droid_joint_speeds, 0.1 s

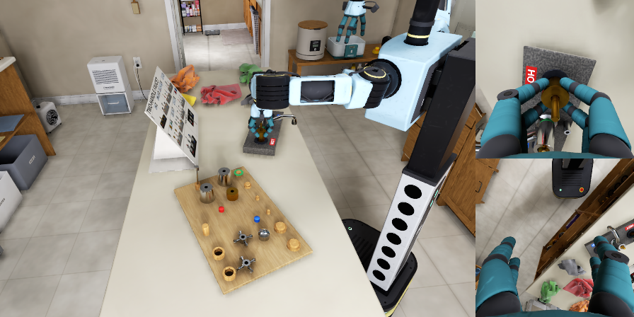R joints -21 133 52 114 -44 92 142, 363 -193 368, 0 0 -100, 0 100 0, 112, tips 19 -66 131, 19 66 131, -19 66 131, -19 -66 131. L joints 99 57 -115 107 90 -72 -89, 455 255 74, 0 0 -100, 74 67 0, 14, tips 20 15 129, 19 -16 130, -19 -14 130, -19 15 130. Torso joints 726. Base. Camera -259 1073 767, 58 -55 -61, -71 -70 -4

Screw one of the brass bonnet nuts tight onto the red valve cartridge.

[0.00, 0.01, 0.00, -0.02, 0.01, 0.01, -0.01, 0.00, 0.000, 0.000, 0.000, 0.000, 0.000, 0.000, 0.000, 0.000, 0.000, 0.000, 0.000, 0.000, 0.04, -0.01, -0.04, 0.01, 0.00, 0.00, -2.07, 1.00, 0.000, 0.000, 0.000, 0.000, 0.000, 0.000, 0.000, 0.000, 0.000, 0.000, 0.000, 0.000, -0.005, 0.000, 0.000, 0.00]
